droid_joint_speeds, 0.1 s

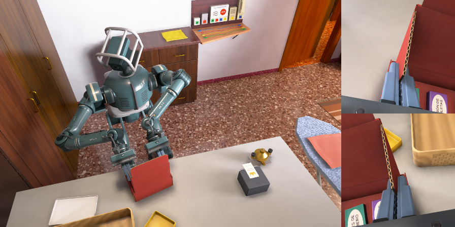R joints 77 42 -65 104 40 -79 57, 618 -189 921, 79 -1 -61, -1 -100 0, 2. L joints 121 2 -122 85 68 -61 98, 616 -15 920, 80 6 -60, 7 -100 0, 2. Torso joints 226. Base. Camera 1257 -236 1836, -69 29 -66, 42 91 -5

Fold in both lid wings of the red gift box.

[0.00, 0.00, 0.00, 0.00, 0.00, 0.00, 0.00, 1.00, 0.00, -0.05, 0.01, -0.03, 0.02, -0.09, 0.07, 1.00, 0.000, 0.000, 0.000, 0.00]
